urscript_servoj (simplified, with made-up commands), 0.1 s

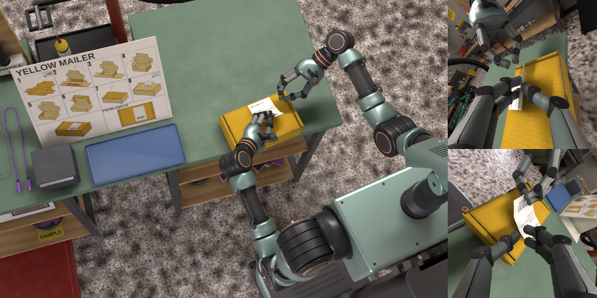R joints 33 -7 68 44 -103 -42, 551 -6 965, -14 74 -66, 61 59 53, 5, tips 0 -13 146, 12 10 147, -12 10 146. L joints -6 2 111 54 -68 -17, 500 73 962, 50 -74 -46, -74 -9 -66, 0, tips 0 5 145, 12 -7 146, -12 -6 147. Torso joints 792. Base. Camera -38 529 2583, 29 -17 -94, -41 -91 4
right: servoj([0.5695, -0.1269, 1.1934, 0.7607, -1.8021, -0.7323])
right: rq_move(244)
right: set_thumb([0.000, -0.013, 0.146])
right: set_index([0.012, 0.010, 0.147])
right: set_middle([-0.012, 0.010, 0.146])
left: servoj([-0.0993, 0.0301, 1.9293, 0.9361, -1.1894, -0.3012])
left: rq_move(255)
left: set_thumb([0.000, 0.005, 0.145])
left: set_index([0.012, -0.007, 0.146])
left: set_middle([-0.012, -0.006, 0.147])
set_torso([0.792])
set_base([0.000, 0.000, 0.0000])

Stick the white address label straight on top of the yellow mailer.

right: servoj([0.5742, -0.1276, 1.1830, 0.7581, -1.7946, -0.7358])
right: rq_move(247)
right: set_thumb([0.000, -0.012, 0.145])
right: set_index([0.012, 0.009, 0.147])
left: servoj([-0.1203, 0.0289, 1.9103, 0.9484, -1.1649, -0.3363])
left: set_thumb([0.000, -0.014, 0.134])
left: set_index([0.012, 0.009, 0.138])
left: set_middle([-0.012, 0.013, 0.137])
set_base([0.000, 0.000, 0.0005])
